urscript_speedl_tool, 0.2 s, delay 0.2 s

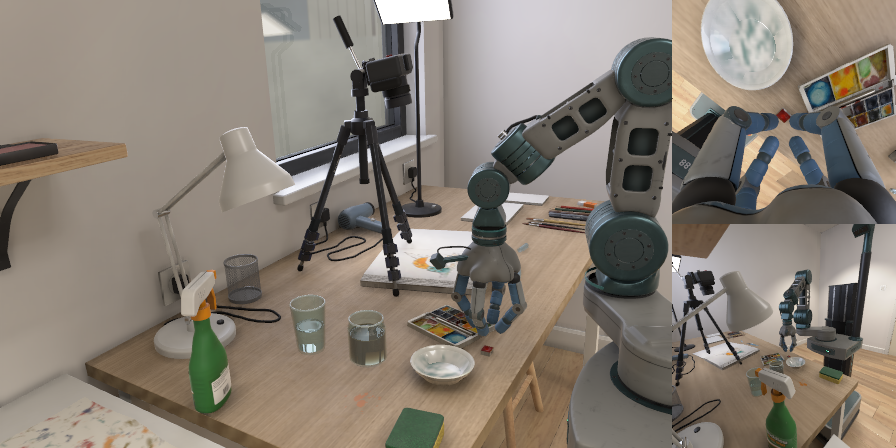R 248 511 947, 0 100 0, 56 0 83, 28, tips 0 -23 157, 23 0 157, 0 23 158, -23 0 157. Camera 578, -2 30 95, 100 7 0

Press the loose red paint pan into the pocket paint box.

speedl(in_tool([0.001, 0.001, 0.094, 0.00, 0.04, 0.00]), a=5)
rq_move(210)
set_thumb([0.000, 0.000, 0.000])
set_index([0.000, 0.000, 0.000])
set_middle([0.000, 0.000, 0.000])
set_ring([0.000, 0.000, 0.000])
